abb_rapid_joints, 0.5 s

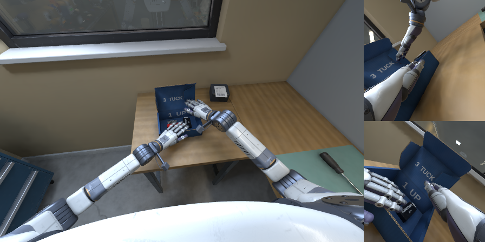R joints 16 32 -30 111 23 -51 16, 565 -134 946, 31 15 -94, 86 38 34, 30, tips 55 104 75, 27 144 97, 9 154 101, -18 142 101, -40 125 83. L joints 17 29 -55 102 16 -21 14, 480 -23 866, 35 -37 -86, -56 66 -51, 30, tips 55 -104 74, 27 -145 95, 4 -153 102, -18 -145 97, -40 -122 85. Torso joints 797. Base. Head -7 52. Camera 123 -8 1502, 61 -7 -79, -12 -99 0
T_ROB_R: MoveAbsJ [15.6,31.7,-29.5,110.9,22.9,-50.5,16.2], vmax, fine, tool0;
T_ROB_R: g_MoveTo 30.2;
T_ROB_R: Set_thumb [55.4,103.6,74.5];
T_ROB_R: Set_index [26.8,143.8,96.8];
T_ROB_R: Set_middle [8.7,153.7,101.3];
T_ROB_R: Set_ring [-17.6,141.9,101.4];
T_ROB_R: Set_little [-40.1,124.7,83.2];
T_ROB_L: MoveAbsJ [16.9,29.3,-55.4,102.4,16.0,-21.3,14.0], vmax, fine, tool0;
T_ROB_L: g_MoveTo 29.9;
T_ROB_L: Set_thumb [55.4,-104.0,74.3];
T_ROB_L: Set_index [27.0,-144.7,95.4];
T_ROB_L: Set_middle [4.1,-153.0,101.8];
T_ROB_L: Set_ring [-17.8,-145.2,97.3];
T_ROB_L: Set_little [-40.2,-122.4,85.0];
Set_torso [797.5];
Set_base [0.0,0.0,0.0];
Set_head [-6.7,52.1];

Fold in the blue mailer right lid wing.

T_ROB_R: MoveAbsJ [8.5,48.1,-28.8,120.8,38.8,-43.7,8.9], vmax, fine, tool0;
T_ROB_R: g_MoveTo 30.8;
T_ROB_R: Set_index [27.0,143.1,96.5];
T_ROB_R: Set_middle [3.4,154.0,100.9];
T_ROB_R: Set_ring [-18.0,145.0,97.3];
T_ROB_R: Set_little [-40.1,125.2,82.6];
T_ROB_L: MoveAbsJ [17.5,29.5,-56.4,101.4,16.7,-21.3,13.7], vmax, fine, tool0;
T_ROB_L: g_MoveTo 25.6;
T_ROB_L: Set_index [29.4,-135.8,104.4];
T_ROB_L: Set_middle [4.3,-152.3,102.6];
T_ROB_L: Set_little [-40.1,-122.8,84.4];
Set_base [0.1,0.0,0.0];
